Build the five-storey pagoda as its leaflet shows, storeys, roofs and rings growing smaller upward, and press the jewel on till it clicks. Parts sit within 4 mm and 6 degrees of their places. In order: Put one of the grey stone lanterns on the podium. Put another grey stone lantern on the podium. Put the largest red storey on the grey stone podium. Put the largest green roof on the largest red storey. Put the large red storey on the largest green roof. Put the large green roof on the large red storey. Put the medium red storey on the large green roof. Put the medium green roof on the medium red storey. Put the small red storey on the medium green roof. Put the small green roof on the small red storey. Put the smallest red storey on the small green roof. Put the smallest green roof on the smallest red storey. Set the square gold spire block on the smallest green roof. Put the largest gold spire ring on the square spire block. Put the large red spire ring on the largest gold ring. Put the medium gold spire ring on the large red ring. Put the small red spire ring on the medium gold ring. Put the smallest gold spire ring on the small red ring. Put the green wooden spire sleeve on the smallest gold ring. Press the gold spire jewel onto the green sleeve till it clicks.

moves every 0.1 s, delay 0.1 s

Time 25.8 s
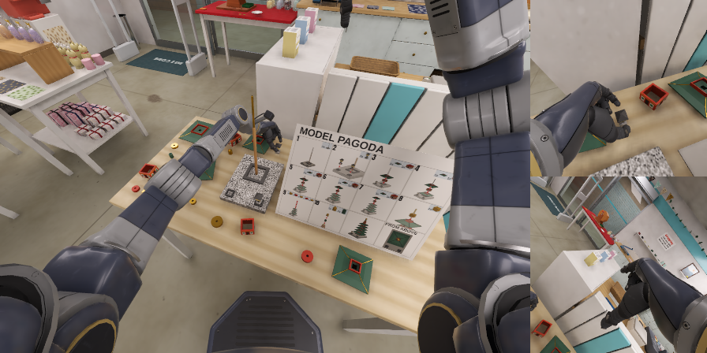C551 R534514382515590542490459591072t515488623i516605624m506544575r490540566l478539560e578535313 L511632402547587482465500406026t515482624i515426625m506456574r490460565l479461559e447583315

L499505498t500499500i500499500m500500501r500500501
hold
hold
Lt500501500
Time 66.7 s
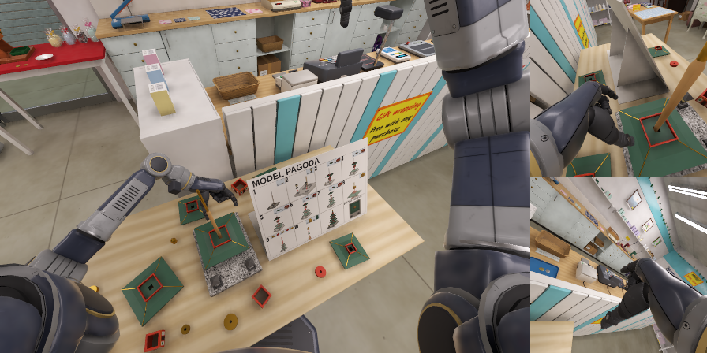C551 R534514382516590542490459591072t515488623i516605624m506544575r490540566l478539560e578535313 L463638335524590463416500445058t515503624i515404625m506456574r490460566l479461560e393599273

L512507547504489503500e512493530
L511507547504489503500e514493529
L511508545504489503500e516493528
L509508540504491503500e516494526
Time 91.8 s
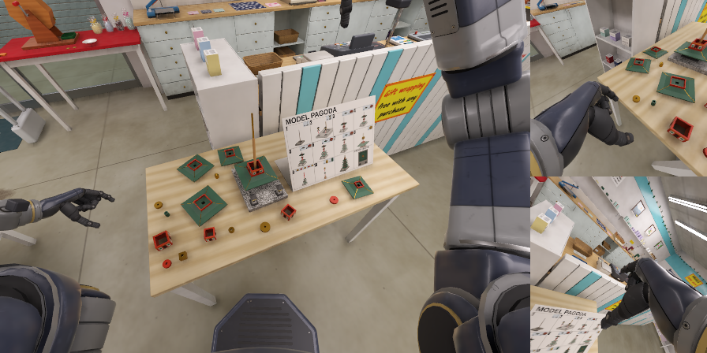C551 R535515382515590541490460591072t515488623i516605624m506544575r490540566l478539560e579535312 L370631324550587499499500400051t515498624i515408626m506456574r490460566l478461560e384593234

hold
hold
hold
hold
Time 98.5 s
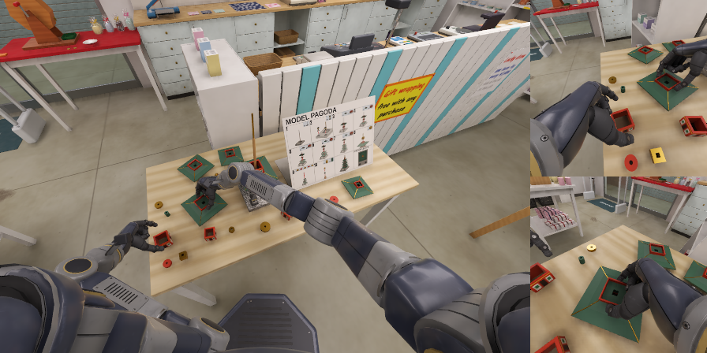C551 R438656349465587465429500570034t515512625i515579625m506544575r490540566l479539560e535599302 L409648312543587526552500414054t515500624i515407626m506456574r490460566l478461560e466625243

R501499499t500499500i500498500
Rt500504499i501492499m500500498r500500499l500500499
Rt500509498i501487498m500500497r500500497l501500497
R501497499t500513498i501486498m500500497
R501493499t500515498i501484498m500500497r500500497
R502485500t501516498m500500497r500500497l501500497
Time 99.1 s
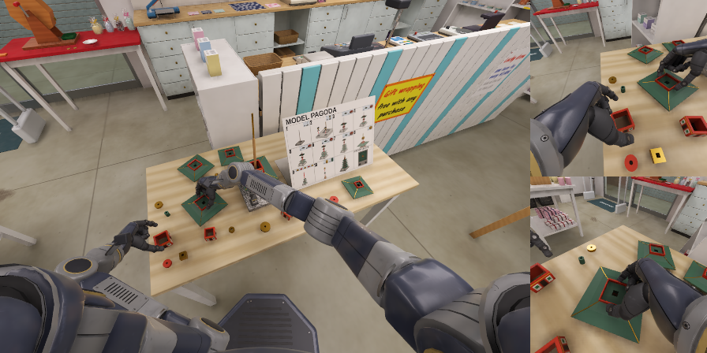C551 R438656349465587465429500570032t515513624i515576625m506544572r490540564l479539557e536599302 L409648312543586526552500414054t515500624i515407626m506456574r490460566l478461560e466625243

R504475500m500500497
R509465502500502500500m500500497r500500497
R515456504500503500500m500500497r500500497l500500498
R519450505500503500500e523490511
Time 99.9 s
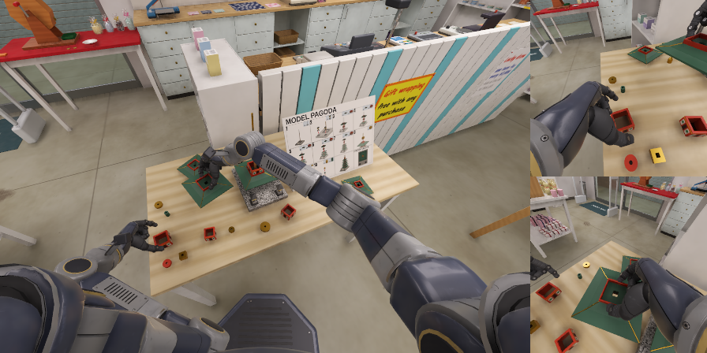C551 R449621354462587468435500576032t515513624i515576626m506544565r490541558l479540552e552592309 L409648312543586526552500414054t515500624i515407626m506456574r490460566l478461560e466625243

R521449506500506500500m500501498r499501499l500501499
R521449505500506500500e514479510
R521448505500506500500e513476511
R520449505499506500500t502516498r500502499l500501499e510475510
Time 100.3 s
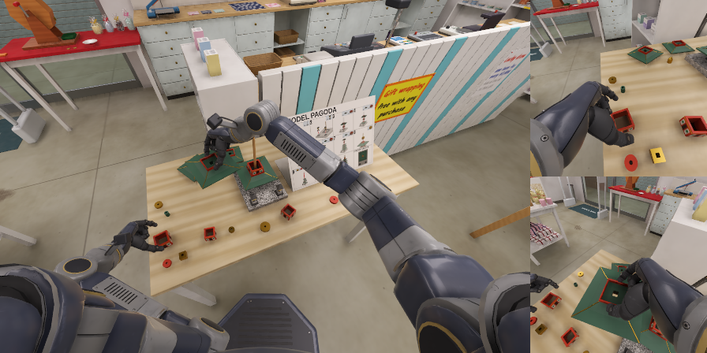C551 R458599357459587472443499582032t515513624i515576626m506545562r490541557l479541551e558584313 L409648312543587526552500414054t515500624i515407626m506456574r490460566l479461560e466625243

R519449505499505500500
R516452504500505500500
R513458503500505500500
R512466504500503500500
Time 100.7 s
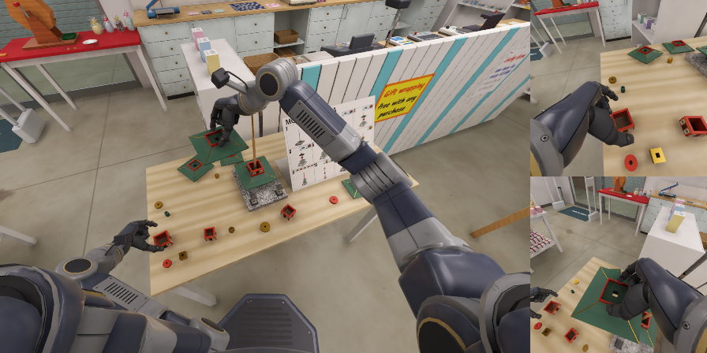C551 R466578359457587475450500587032t515513624i515576626m506545562r490543556l478542551e560573317 L409648312543587526552500414054t515500624i515407626m506456574r490460566l478461560e466625243

R514475509500503500500
R519484518500503500500
R526490526500503500500e510489501
R531493530500504500500
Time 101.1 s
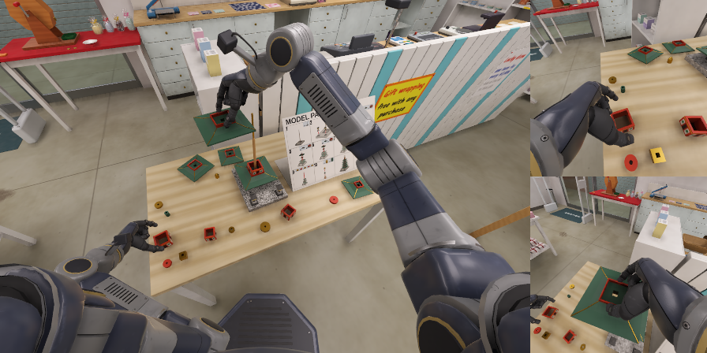C551 R473568366456587477454500589032t515513624i515576626m506545562r490543556l478542551e563568318 L409648312543586526552500414054t515500624i515407626m506456574r490460566l479461560e466625243

R532495530500504500500
R528498526
R522500520501502500500
R515502513
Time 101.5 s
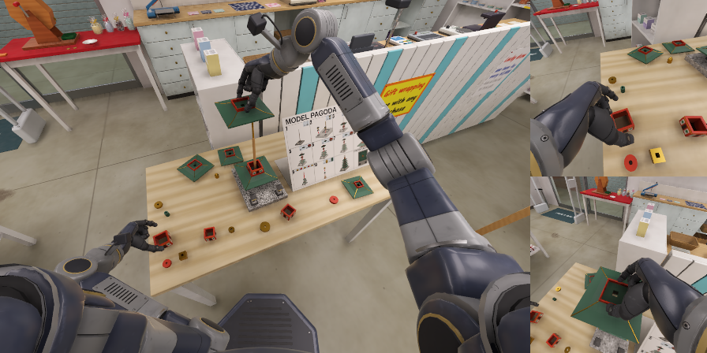C551 R485567378455587479458500591032t515513624i515576626m506545562r490543556l478542551e566565318 L409648311543587526552500414054t515500624i515407626m506456574r490460566l478461560e466625243

R508505506
R503505502
hold
hold
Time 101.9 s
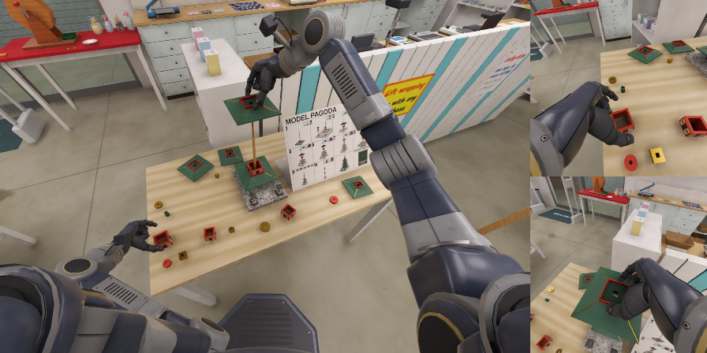C551 R488568382454587480459500591032t515513624i515576626m506545562r490543556l478542551e566566318 L409648311543587526552500414054t515500624i515407626m506456574r490460566l479461560e466625243

hold
hold
hold
R500499498
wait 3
R500504500 L499507500t500495500i500503500
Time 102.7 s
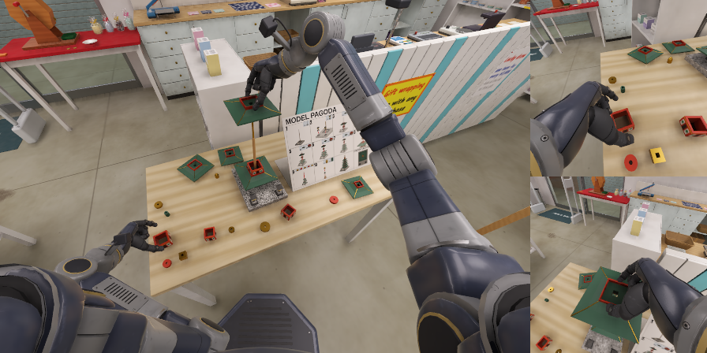C551 R488569381455587480459500591032t515513624i515576626m506545562r490543556l478542551e566566318 L409648311543587526552500414054t515500624i515407626m506456574r490460566l478461560e466625243

R500509501501500500500 L499515501
R501512500 L500517500t500495500i500503500
R501513499501501500500 L500515499t500496500i500503500
R501518499 L500512499i500503500
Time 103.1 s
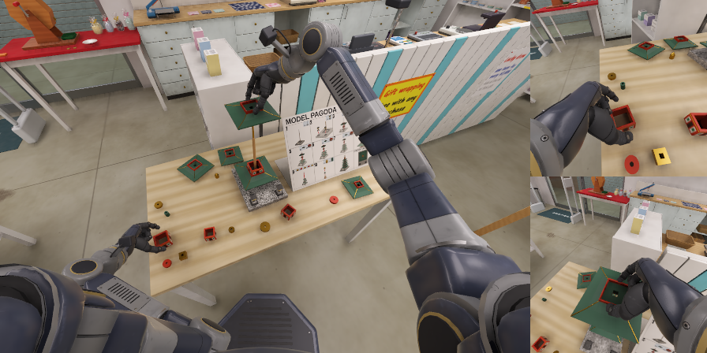C551 R488574382455587481460499592032t515513624i515576626m506545562r490543556l478542551e567570317 L409655312543586526552500414047t515495624i515410626m506456574r490460566l478461560e467624243

R500524499e504513495 L500508499i500503500
R500532499 Lt500496500i500503500
R501539499 Lt500499500i500501500
R501542499 Lt500496500i500503500
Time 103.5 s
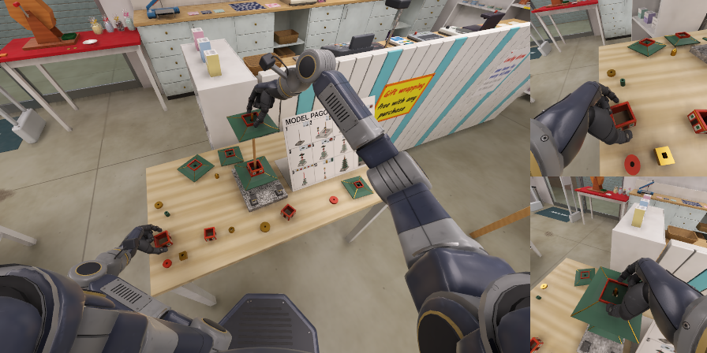C551 R488588382454587481460499592032t515513624i515576626m506545562r490543556l478542551e568578314 L408658312543587526552500414041t515491624i515414626m506456574r490460566l478461560e467624243

R500542498 Lt500501500i500500499
R500543498
R500543499t500516498i502484497e501519490 Li500499500
R501543499
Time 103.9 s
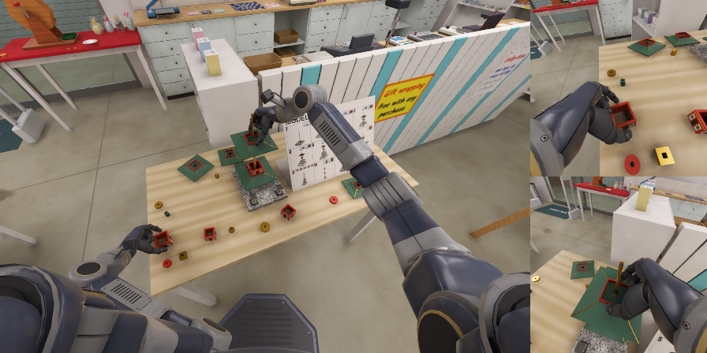C551 R488607382454587481460499592032t515513624i515576626m506545562r490543556l478542551e569588309 L408657312543587526552500414042t515492624i515414625m506456574r490460566l478461560e467624243

R501542499
R500538499
R500533499
R500526499
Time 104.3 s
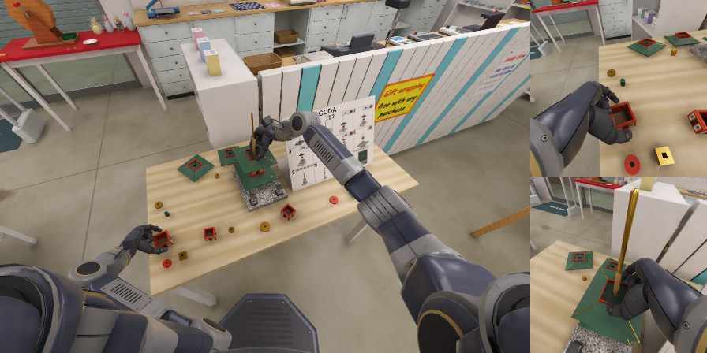C551 R488625382454587481460499592032t515513624i515576626m506545562r490543556l478542551e567595305 L408657312543587526552500414042t515492624i515414625m506456574r490460566l478461560e467624243

R500519499
R501513498
R501509499
R501505499
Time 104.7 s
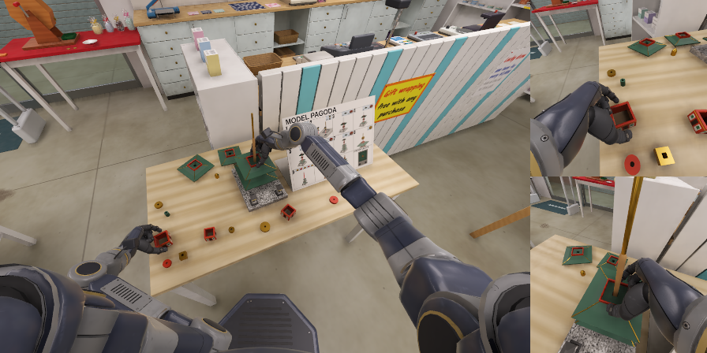C551 R488632382454587481460499592032t515513624i515576626m506545562r490543556l478542551e566598303 L408657312543587526552500414042t515492624i515414625m506456574r490460566l478461560e467624243

R500503499
R500503499
R500503499t502515499
hold
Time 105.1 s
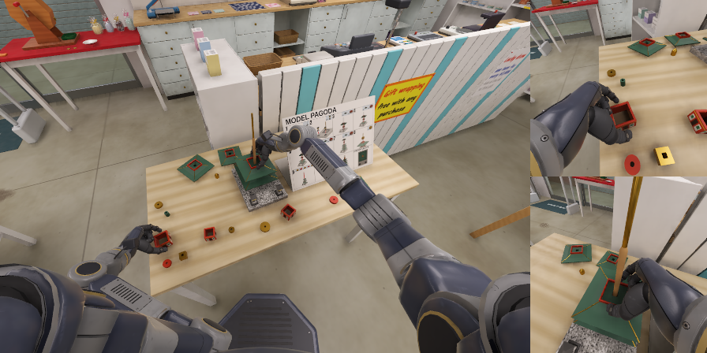C551 R488633382454587481460499592032t515513624i515576626m506545562r490543556l478542551e566598303 L408657312543587526552500414042t515492624i515414625m506456574r490460566l478461560e467624243

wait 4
L500500499
hold
hold
L500500500
hold
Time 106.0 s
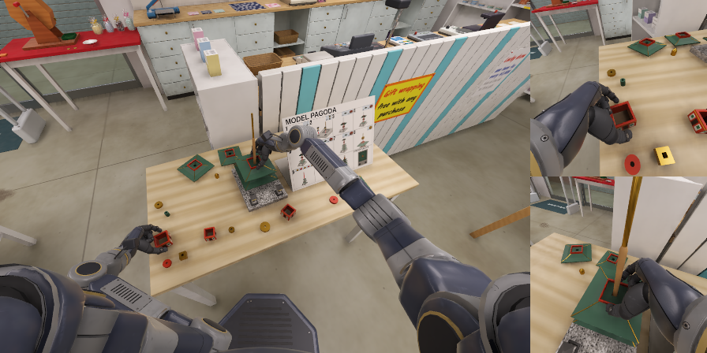C551 R488633382454587481460499592032t516513625i515576626m506545562r490543556l478542551e565598303 L408658312543587526552500414042t515492624i515414625m506456574r490460566l478461560e467624243

Rt501508499i501492499 Lt500492500i500508500
Rt499500500i500499500 Lt500488500i500511500
Rt500498500i500502500 Li500511500
Rt500497500i500503500 Lt500490500i500510500
Rt500497500i500504500 Lt500501500i500501500
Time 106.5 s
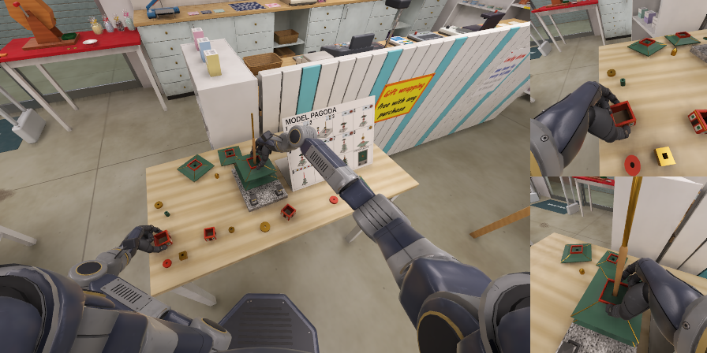C551 R488634382454587481460499592035t515511625i515577626m506545562r490543556l478542551e565598303 L408658312543587526552500414028t515483625i515424626m506456574r490460566l478461560e467624243

Rt500493500i500509500m500499503r500499502l500499501 Lt500498499i501506499m500500499l500500499
Rt500488500i500515500m500499507r500497503l500498505 Lt501492498i502511498m500500497r500500497l500500497
Rt500491500m500499509r500498506l500499504 Lt501486497i502514497l501500497
Rm500499507r500499504l501498504 Lt501486498m500500497r500500497
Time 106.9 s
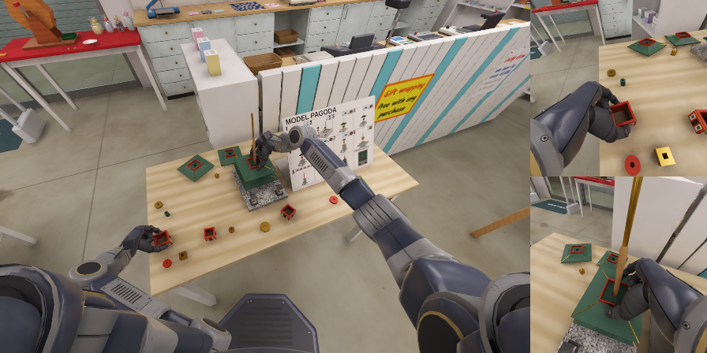C551 R488634382454587481460499592045t515505625i515587626m506544565r490542557l478541552e566598303 L408658312543587526552500414027t515483624i515426625m506456573r490460565l478461559e467624243

Rm500500505l501499505 Lt501485498i501515497m500500497r500500497l501499498
R502496499r500500502 L500497499m500500497r500500497l501500498
R506490500r500500502 L500493499m500500497l500500498
R510484497m500500501r500500502e510495501 L503486502m500500497r500500497l500500498
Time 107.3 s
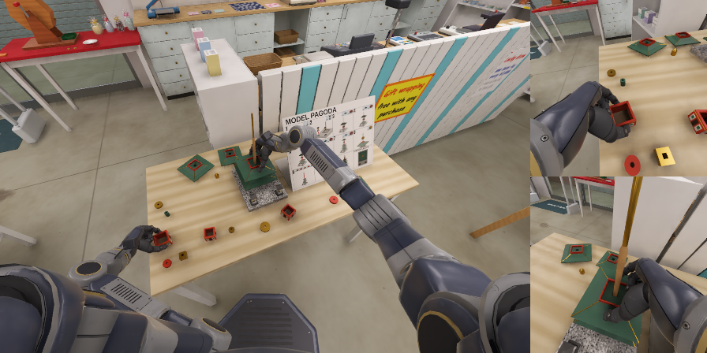C551 R489633382454587481460499592054t515499625i515594626m506543573r490541562l479539559e566598303 L408657312543587526552500414026t515482624i515427625m506456569r490460561l479460555e467625243

R513480490r500500502 L508478507
R516482479r500500502 L514472515m500500497r500499497l500499498
R517487466r500500502 L522469525
R517491456500499500500 L527468531500501500500
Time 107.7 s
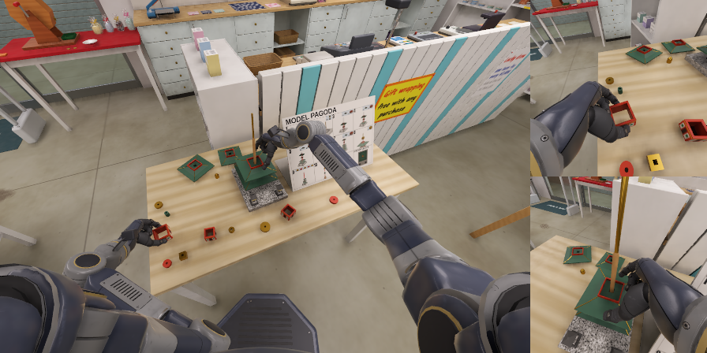C551 R495625376454587482460498592054t515499625i515594626m506543574r490541565l479539559e575601298 L413647317543587526552500414026t515482624i515427625m506456565r490460558l479460553e465625241

R517493451e521520469 L529469534m500499498r499499499l500499498
R516494450499497500500e518518468 L530470535501501500500
R514495450499494500500e513517468 L530470535501502500500
R512496453499493500500e509514470 L530470534r500498499
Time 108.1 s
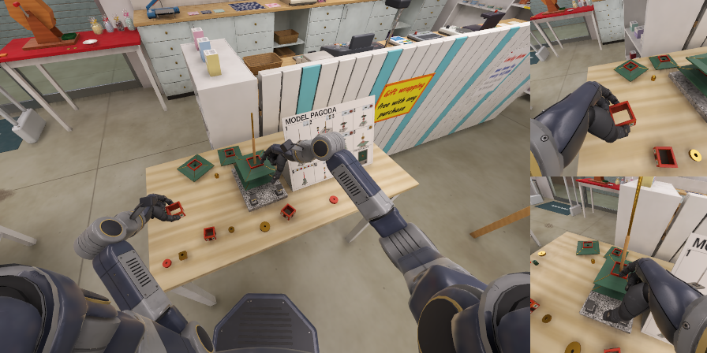C551 R502622355455587481458498591054t515499625i515594626m506543574r490541566l479539559e582609283 L426633333543587525550500413026t515482624i515427625m506455563r490459557l478458551e452627241

R510497457499492500500 L530470533500502500500
R508497463499492500500 L530469533500502499500
R505497470499493499500 L530468533501502499500
R500497480499494499500 L530467531501502499500
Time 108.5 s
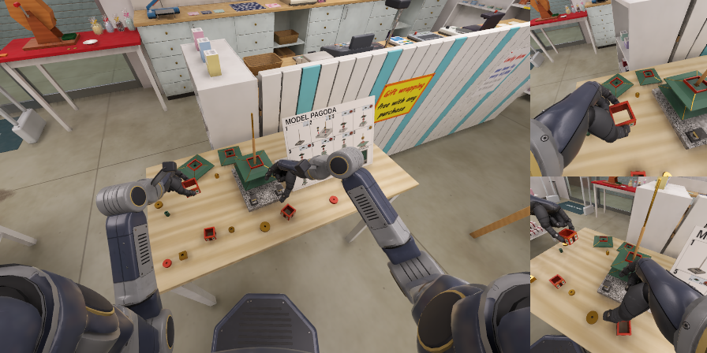C551 R506620338457587476449498586054t515499625i515594626m506543574r490541566l479539559e584614273 L439620348544587523547500412027t515482624i515427625m506455563r490457556l478458551e428625254

R495497491499495500500 L530465529500502499500e460476552
R492500504499495500500 L530463527500502500500
R491505516499494500500 L530461525501502500500
R497511520500494500500 L530459523501502499500
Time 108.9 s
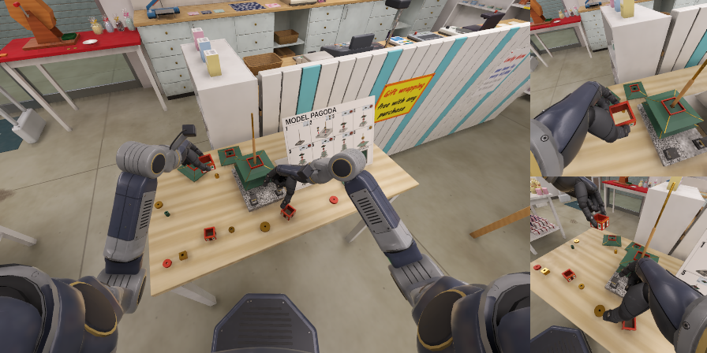C551 R504620336459587472442500582054t515499625i515594626m506543574r490541566l479539559e584612277 L452605361544587522544500410027t515482624i515427625m506455563r490457556l478458551e415613278

R506519517500494500500 L530458521500502499500
R517527509500493500500 L530457518500502500500
R526533502500492500500 L530456516e507462543
R529534496500492501500 L530458515501501500500e510462538
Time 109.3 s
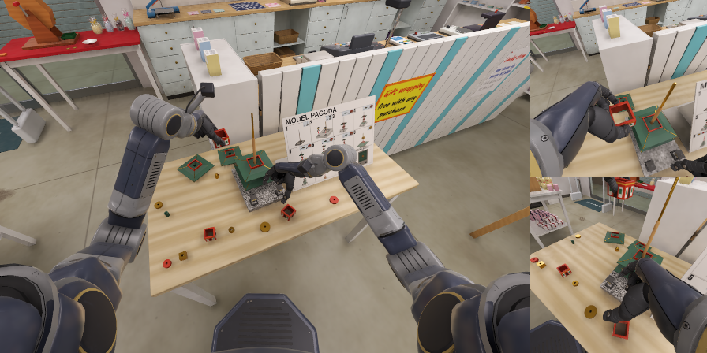C551 R509630342463587467434500575054t515499625i515594626m506543574r490541566l479539559e584612277 L466586370545587520542499409027t515482624i515427625m506455563r490457556l478458551e416597298

R526532494500493500500 L531462514
R521527494500496500500e503503490 L530468514500501499500
R515523496500498500500 L527476513
R508517497 L523485511
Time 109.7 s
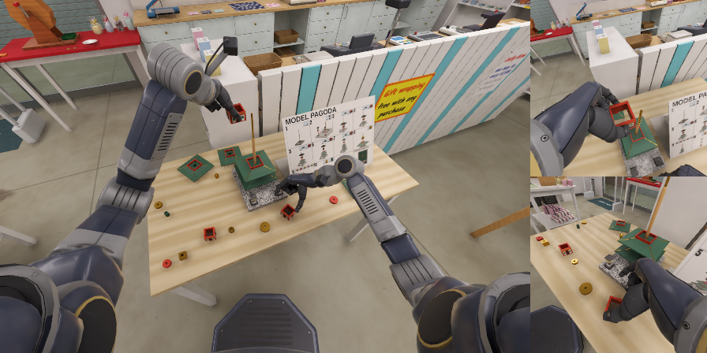C551 R519644341465586464428500569054t515499625i515594626m506543574r490541566l479539559e584614271 L479571377546587520540499409027t515482624i515427625m506455563r490457556l478458551e424583311

R503511498 L519491509
R501506499 L513500506
R500502499 L506512502
L502522499
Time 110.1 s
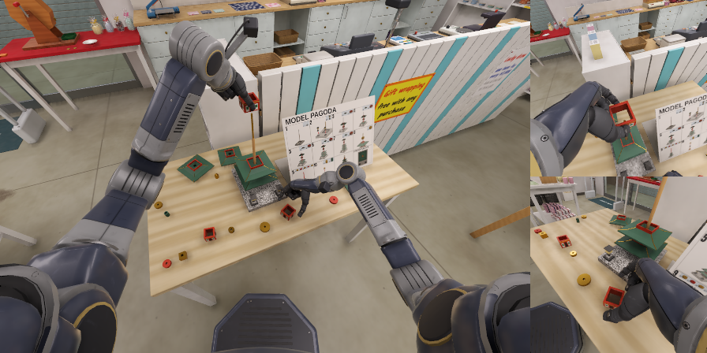C551 R520648340465586463427500569054t515499625i515594626m506543574r490541566l479539559e584615270 L486569381546587520540499409027t515482624i515427625m506455563r490457556l478458551e428582313

L500528499
L499534499e494521487
L499540498
L499543498
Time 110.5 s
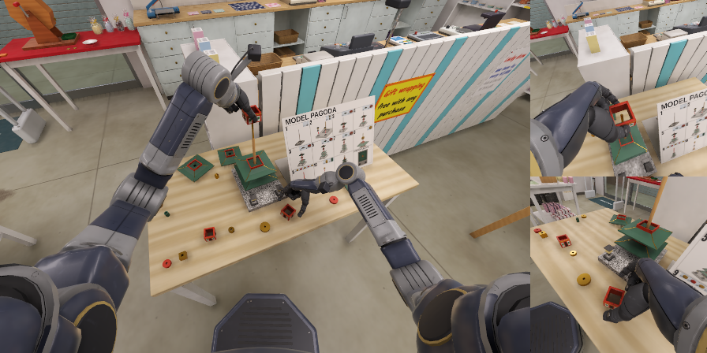C551 R520648340465586464427500569054t515499625i515594626m506543574r490541566l479539559e584615270 L487583381546586520540499408027t515482624i515427625m506455563r490457556l478458551e426591307

L500544499
L499545499
L499545499e497522480
L500543498e498519482
